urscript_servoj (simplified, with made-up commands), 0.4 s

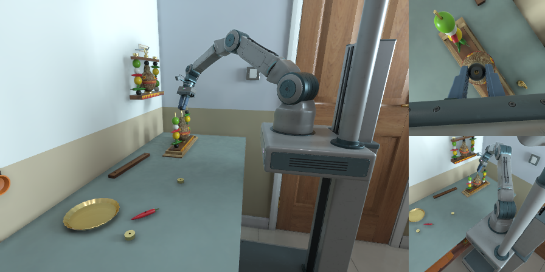R joints 44 55 9 63 19 68 73, 615 -336 241, 21 37 -91, 87 -49 0, 25. Torso joints 592. Base. Camera 229 862 434, 20 -94 -28, -98 -21 1
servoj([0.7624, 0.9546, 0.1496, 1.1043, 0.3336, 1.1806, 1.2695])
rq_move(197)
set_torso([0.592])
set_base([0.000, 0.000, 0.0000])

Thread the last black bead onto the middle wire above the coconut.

servoj([0.7623, 0.9988, 0.1479, 1.1198, 0.3389, 1.1260, 1.2434])
rq_move(211)
set_base([0.000, 0.000, -0.0001])
